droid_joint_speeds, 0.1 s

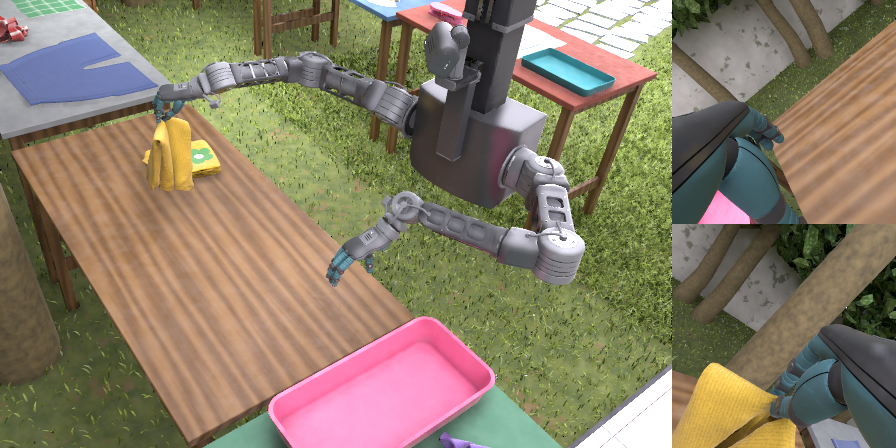R joints 130 89 -118 90 43 -57 44, 554 -714 332, 25 -37 -89, 75 -51 43, 0, tips 16 42 125, 22 55 127, 2 49 125, -13 47 122. L joints 95 41 -93 119 51 -66 68, 532 41 221, 16 -5 -99, -93 33 -17, 96, tips 15 10 124, 21 -104 124, 4 -105 125, -13 -105 121. Torso joints 292. Base. Camera 1448 777 1335, -58 -51 -63, -69 72 6

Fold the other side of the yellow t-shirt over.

[-0.07, 0.22, 0.09, -0.30, 0.31, 0.67, -0.76, 1.00, 0.000, 0.000, 0.000, 0.000, 0.000, 0.000, 0.000, 0.000, 0.000, 0.000, 0.000, 0.000, 0.00, 0.00, 0.00, 0.00, 0.00, 0.00, 0.00, 0.00, 0.000, 0.000, 0.000, 0.000, 0.000, 0.000, 0.000, 0.000, 0.000, 0.000, 0.000, 0.000, 0.000, 0.000, 0.000, 0.00]
